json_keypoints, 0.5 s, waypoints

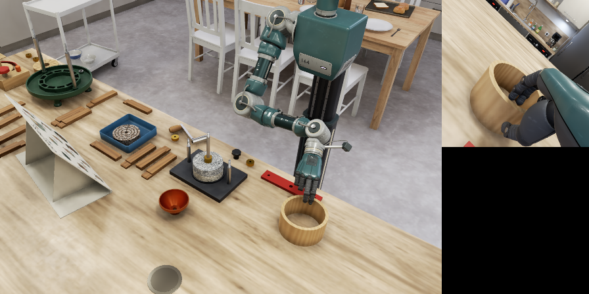R 458 244 74, 34 14 -93, 87 34 37, 36, tips 15 21 124, 24 72 126, 6 72 125, -10 40 66, -21 39 60. Base. Camera 1364 598 1020, -61 -49 -63, -64 77 2
{"arm": {"points": [417.6, 226.5, 185.2, 434.0, 234.2, 63.3, 482.2, 253.1, 83.7], "thumb": [15.0, 21.3, 124.4], "index": [23.6, 71.9, 125.5], "middle": [6.0, 72.1, 125.3], "ring": [-9.7, 40.1, 66.3], "little": [-21.5, 38.8, 59.8]}, "base": [0.0, 0.0, 0.000]}

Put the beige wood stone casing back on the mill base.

{"arm": {"points": [418.8, 226.5, 185.0, 442.9, 237.2, 66.4, 475.6, 250.0, 80.2], "thumb": [15.1, 30.5, 124.5], "index": [23.6, 61.0, 125.6], "middle": [5.9, 63.0, 125.4], "ring": [-9.7, 40.3, 66.3], "little": [-20.7, 38.8, 59.5]}, "base": [0.1, 0.3, 0.000]}
